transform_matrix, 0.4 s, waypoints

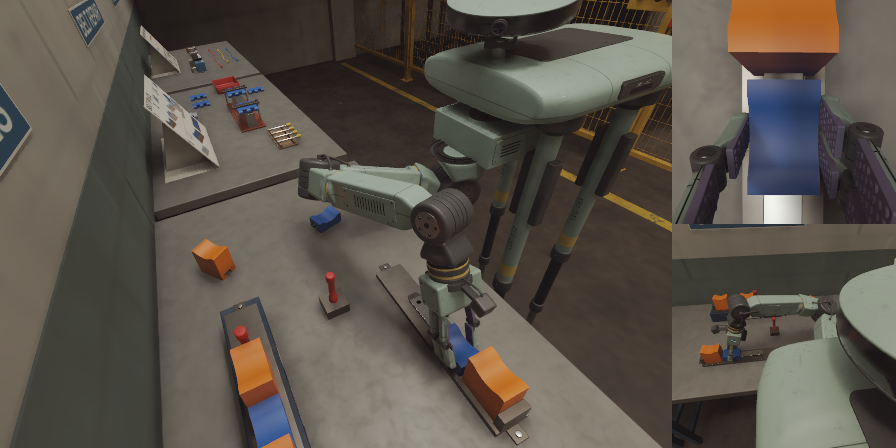R 489 357 41, -1 34 -94, 100 1 0, 45. Base. Camera 766 583 598, -25 -73 -64, -91 40 -9
matrix: -0.011 1.000 -0.008 0.489 0.940 0.013 0.340 0.357 0.340 -0.004 -0.940 0.041; gripper: 0.045
base: 0.000 0.000 0.000

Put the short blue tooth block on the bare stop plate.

matrix: -0.012 1.000 -0.006 0.489 0.939 0.013 0.344 0.365 0.344 -0.002 -0.939 0.040; gripper: 0.033
